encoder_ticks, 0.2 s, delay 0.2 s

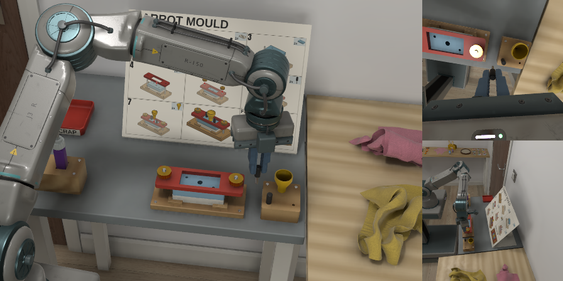R joints 0 56 -83 96 57 80 69, 406 -386 140, 0 -1 -100, 34 -94 1, 11. Torso joints 444. Base. Camera -459 -434 982, 73 12 -67, 19 -98 3
2044,2690,1108,3142,2694,2958,2836,11,444,0,0,2048

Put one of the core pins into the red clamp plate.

1892,2675,1071,3279,2694,2915,2854,0,444,0,0,2048
